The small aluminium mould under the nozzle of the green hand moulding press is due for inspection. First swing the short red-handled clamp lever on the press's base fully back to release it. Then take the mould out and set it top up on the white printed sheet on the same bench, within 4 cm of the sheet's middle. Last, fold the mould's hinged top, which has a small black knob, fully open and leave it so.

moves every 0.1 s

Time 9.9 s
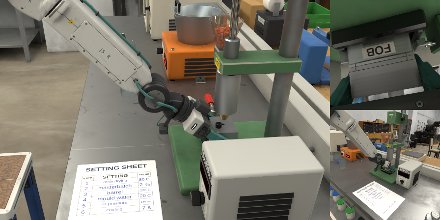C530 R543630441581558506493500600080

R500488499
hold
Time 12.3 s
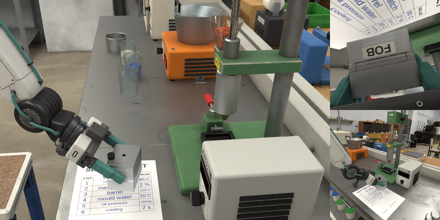C530 R480630403580557484519500598080

R491525489500502500500
R495521495
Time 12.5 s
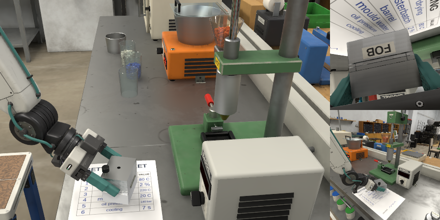C530 R478636401580557483521500598080

R498515499
R499509500
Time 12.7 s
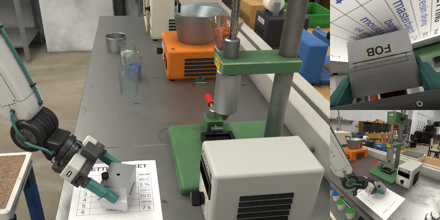C530 R477639400580557483521500598080

R500506500
R500503500
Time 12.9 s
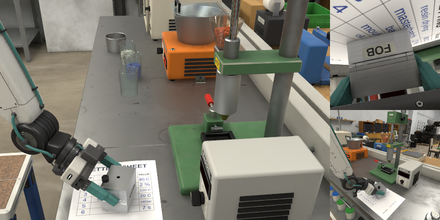C530 R477641400580558483521500598080

hold
hold
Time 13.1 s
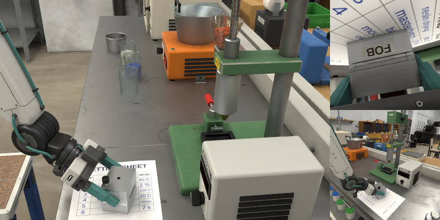C530 R478641400580557483521500598080

R500501500500500500510
hold
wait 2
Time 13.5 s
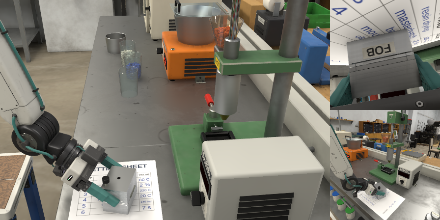C530 R477641400580557483521500598080

hold
hold
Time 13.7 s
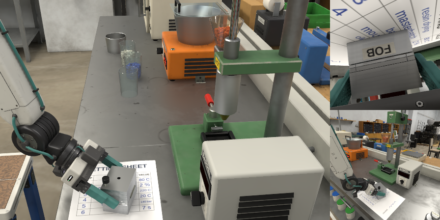C530 R477642400580557483521500598090

hold
R501498500
R502495500
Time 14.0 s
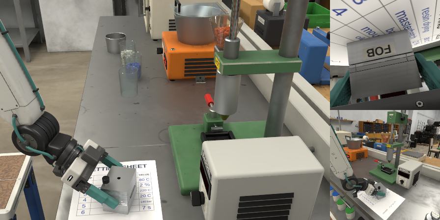C530 R478641400580557483521500598090

R503493499
R503493499
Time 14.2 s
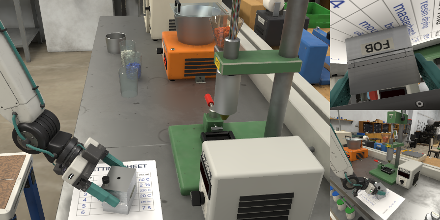C530 R478640400580557483521500598090

R502495500
hold
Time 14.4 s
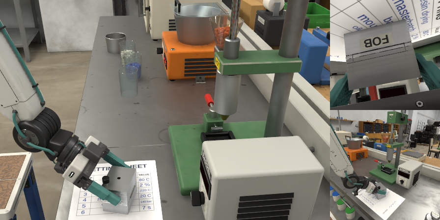C530 R479639400580557483521500598090

hold
R500500500500500500460
R500500500500500500460
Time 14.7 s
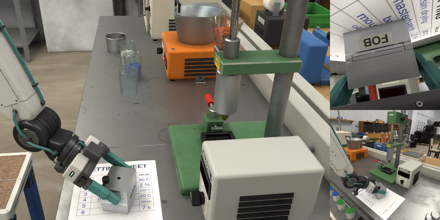C530 R479639400580557483521500598090

R500500500500500500460
hold
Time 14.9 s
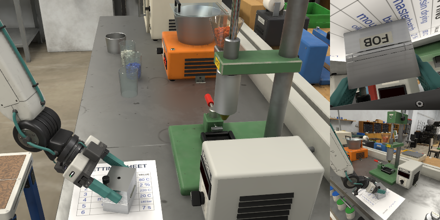C530 R479639400580557483521500598080

R500500499500500500490
R500500499500500500490
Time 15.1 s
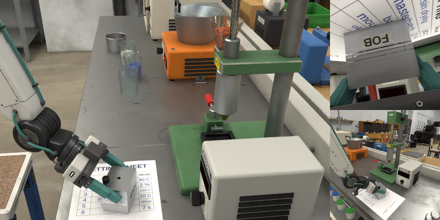C530 R479639400580557483521500598080

R500500500500500500490
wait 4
R500499500500500502500
R500499500500500504500
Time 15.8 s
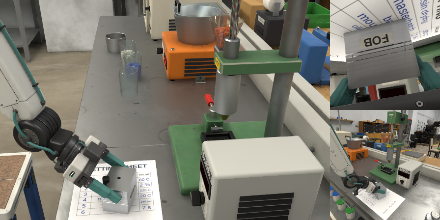C530 R479639400580558483521500598080

R500500500501500506500
R500500499502500509500
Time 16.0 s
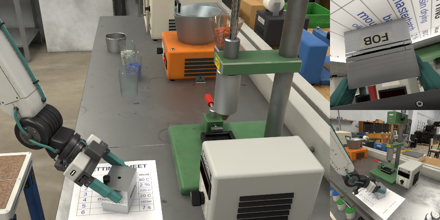C530 R479638400577561483521500598080

R500500499502500514500
R500500500503500517500
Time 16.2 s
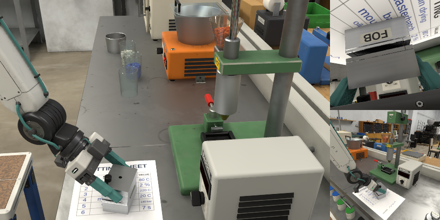C530 R479638400572568485521500598080

R501500500503500519500
R502501499503500519500
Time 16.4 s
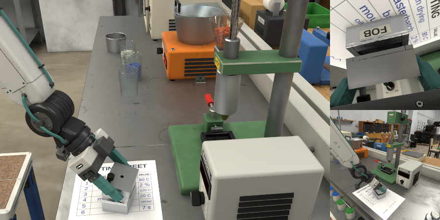C530 R479638400562577487521500598080

R502501499503500519500
R502501499503500519500
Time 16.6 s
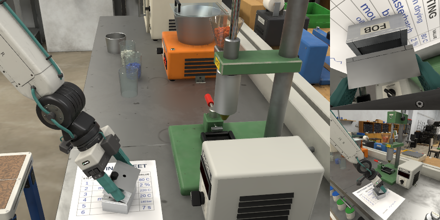C530 R480637400551585489521500598080

R502501499503500519500
R502501499503500519500
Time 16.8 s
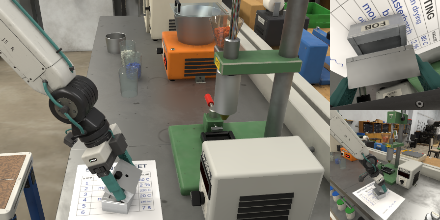C530 R480637400539592492521500598080

R503502499503500519500
R503502499503500519500
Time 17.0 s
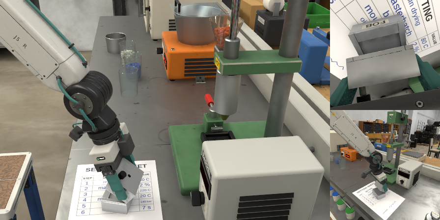C530 R481637400526596494521500598080

R503502499503500518500
R503502499503500518500
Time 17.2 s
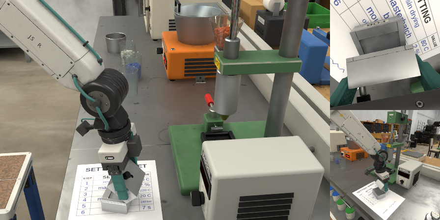C530 R482637400513599497521500598080

R503503499503500518500
R503503499503500519500
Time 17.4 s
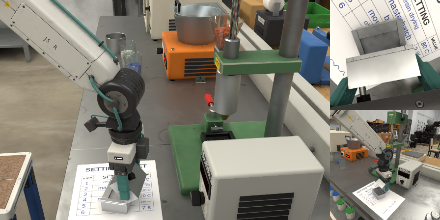C530 R482637399499600500521500598080

R503504499503500518500
R502504499503500518500
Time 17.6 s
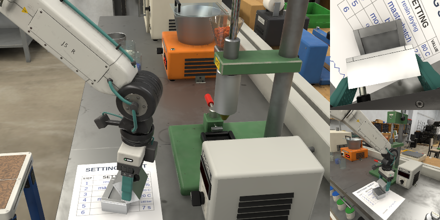C530 R483637399485599503521500598080

R502504499503500518500
R503504499503500518500
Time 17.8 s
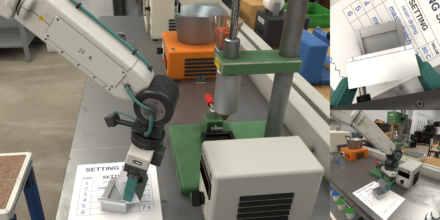C530 R483637399472596506521500598080

R503505499503500517500
R502505500503500516500
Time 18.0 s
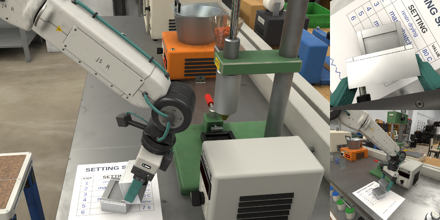C530 R484637399463592508521500598080

R501505500502500514500
R501505500502500511500
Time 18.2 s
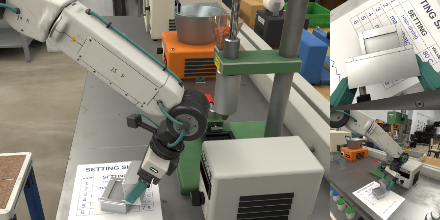C530 R484637399450586511521500598080

R501505500501500507500
R500504500500500504500
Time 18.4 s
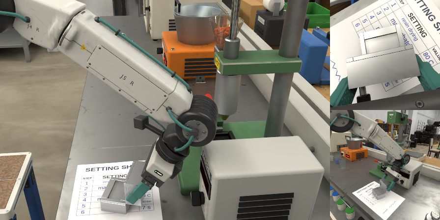C530 R485638399444582512521500598080

hold
R499504500500500500500
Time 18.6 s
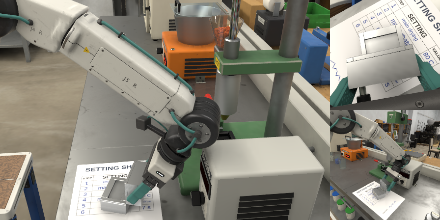C530 R485638399443581512521500598080

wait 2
R499504500500500499530
hold
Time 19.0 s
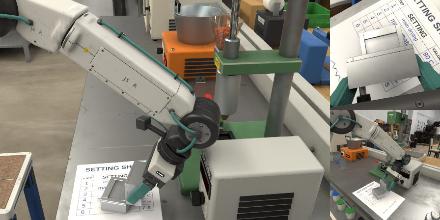C530 R485638399443581512521500598080

hold
hold
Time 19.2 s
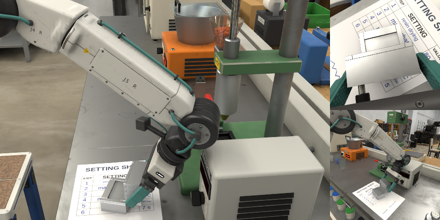C530 R485639399443581512521500598110

hold
hold
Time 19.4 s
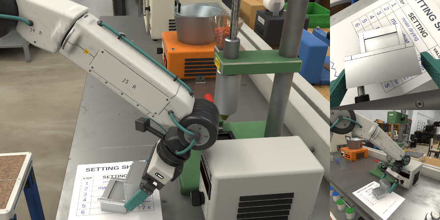C530 R485639399443581512521500598110

R500496500
R500490500
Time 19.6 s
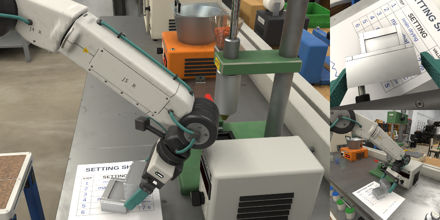C530 R484638399443582512521500598110

R501484500499500498500
R502480500499500495500
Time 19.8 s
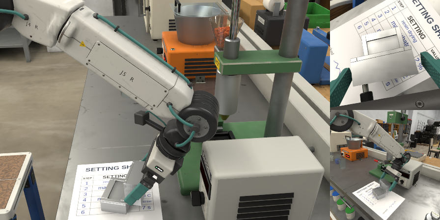C530 R485634399445583512521500598110

R501477500498500491500
R501475499497500486500
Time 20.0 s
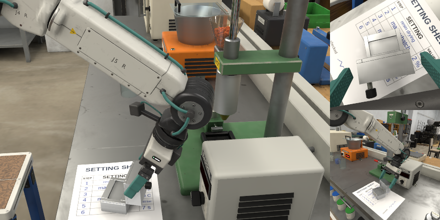C530 R485629399452587510521500598110

R498475500497499483500
R494477501497499483500
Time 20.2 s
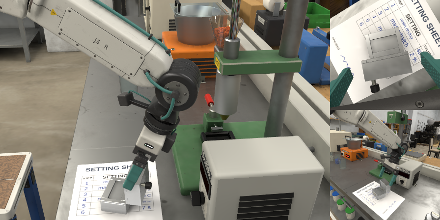C530 R484623399464593507520500598110

R491479502497500484500
R488482502498500485500
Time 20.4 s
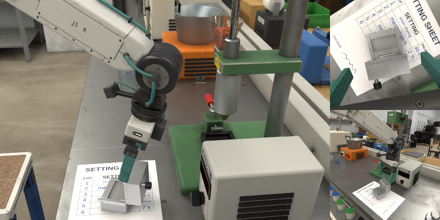C530 R482619399475597505521500598110

R487486502498500489500
R488489502499500494500
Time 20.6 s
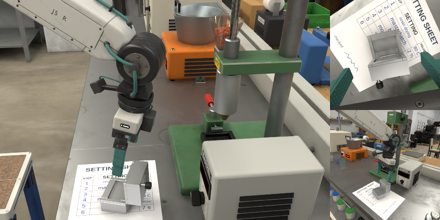C530 R479616400482598503521500598110

R492494502500500497500
R496497501
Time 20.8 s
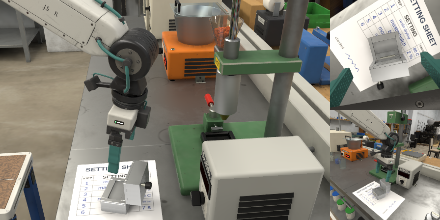C530 R478615400484599504520500598110

hold
hold
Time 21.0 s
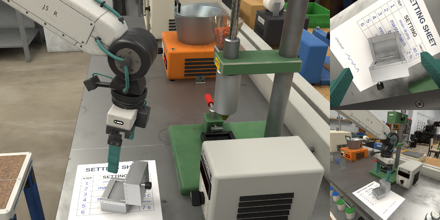C530 R478615400484599504521500598110

hold
hold
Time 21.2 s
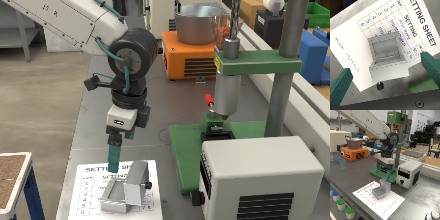C530 R478615400484599504521500598110

hold
hold
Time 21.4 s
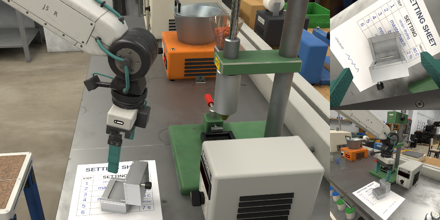C530 R478615400484599504521500598110

hold
hold
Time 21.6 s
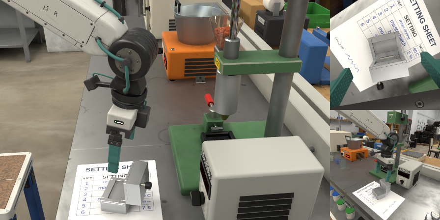C530 R478615400484599504521500598110

done
